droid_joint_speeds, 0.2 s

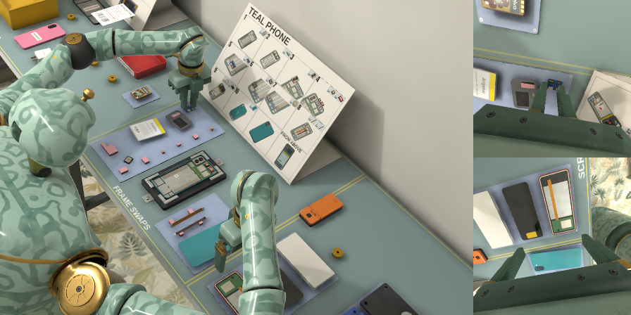R joints 139 65 -95 120 -114 126 -78, 468 -294 101, 0 1 -100, -100 1 0, 110. L joints 121 27 -96 62 -118 113 -96, 689 215 25, -1 -1 -100, 100 -6 -1, 20. Torso joints 117. Base. Camera -48 -757 1145, 48 48 -74, 78 -62 10

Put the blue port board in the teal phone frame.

[0.00, 0.00, 0.00, 0.00, 0.00, 0.00, 0.00, 0.00, -0.01, 0.04, -0.01, 0.11, -0.03, -0.02, 0.06, 0.82, 0.000, 0.000, 0.000, 0.00]
